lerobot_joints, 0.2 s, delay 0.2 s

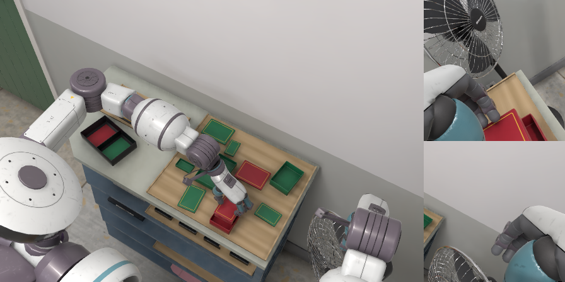R joints 46 95 18 103 94 -88 14, 565 -591 1317, 0 0 -100, 100 0 0, 76, tips 22 10 153, 30 107 155, 6 106 155. L joints 115 19 -92 106 80 -51 7, 590 -228 962, 3 0 -100, -13 99 -1, 49, tips 21 -23 153, 30 -90 154, 6 -94 155. Torso joints 430. Base. Camera 6 -549 2267, 47 33 -81, 61 -79 3
{"right_j1.pos": 45.5, "right_j2.pos": 94.6, "right_j3.pos": 18.2, "right_j4.pos": 103.1, "right_j5.pos": 93.9, "right_j6.pos": -87.6, "right_j7.pos": 14.5, "right_grip.pos": 64, "right_thumb_x.pos": 21.5, "right_thumb_y.pos": 10.1, "right_thumb_z.pos": 153.3, "right_index_x.pos": 29.7, "right_index_y.pos": 106.5, "right_index_z.pos": 154.7, "right_middle_x.pos": 5.9, "right_middle_y.pos": 106.2, "right_middle_z.pos": 154.5, "left_j1.pos": 114.7, "left_j2.pos": 18.6, "left_j3.pos": -92.1, "left_j4.pos": 106.4, "left_j5.pos": 80.3, "left_j6.pos": -50.9, "left_j7.pos": 7.1, "left_grip.pos": 41, "left_thumb_x.pos": 20.5, "left_thumb_y.pos": -23.0, "left_thumb_z.pos": 152.6, "left_index_x.pos": 29.7, "left_index_y.pos": -90.4, "left_index_z.pos": 154.0, "left_middle_x.pos": 6.1, "left_middle_y.pos": -94.3, "left_middle_z.pos": 154.9, "t1.pos": 429.6, "forward.pos": 0.0, "left.pos": 0.0, "turn_left.pos": 0.0}

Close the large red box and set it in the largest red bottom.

{"right_j1.pos": 45.5, "right_j2.pos": 94.6, "right_j3.pos": 18.2, "right_j4.pos": 103.1, "right_j5.pos": 93.9, "right_j6.pos": -87.6, "right_j7.pos": 14.5, "right_grip.pos": 64, "right_thumb_x.pos": 21.7, "right_thumb_y.pos": 9.7, "right_thumb_z.pos": 153.3, "right_index_x.pos": 29.7, "right_index_y.pos": 106.3, "right_index_z.pos": 155.0, "right_middle_x.pos": 5.9, "right_middle_y.pos": 105.9, "right_middle_z.pos": 154.5, "left_j1.pos": 113.0, "left_j2.pos": 18.6, "left_j3.pos": -93.2, "left_j4.pos": 106.9, "left_j5.pos": 78.6, "left_j6.pos": -50.3, "left_j7.pos": 6.3, "left_grip.pos": 28, "left_thumb_x.pos": 22.2, "left_thumb_y.pos": -37.2, "left_thumb_z.pos": 150.4, "left_index_x.pos": 29.6, "left_index_y.pos": -82.5, "left_index_z.pos": 152.6, "left_middle_x.pos": 6.1, "left_middle_y.pos": -88.4, "left_middle_z.pos": 152.7, "t1.pos": 429.6, "forward.pos": 0.0, "left.pos": 0.0, "turn_left.pos": 0.0}
